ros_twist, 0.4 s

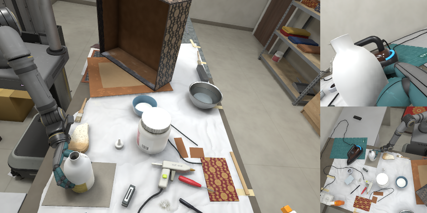R 539 430 70, 36 87 -34, 92 -39 1, 65, tips 13 1 105, 18 79 105, 3 79 105. Camera 802 583 651, -71 13 -70, 2 99 16

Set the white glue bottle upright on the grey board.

twist: {linear: {x: 0.000, y: 0.000, z: 0.000}, angular: {x: 0.00, y: 0.00, z: 0.00}}
gripper: {position: 0.070}
thumb: {thumb_x: -0.004, thumb_y: -0.076, thumb_z: 0.006}
index: {index_x: 0.002, index_y: 0.052, index_z: 0.000}
middle: {middle_x: 0.000, middle_y: 0.031, middle_z: 0.001}
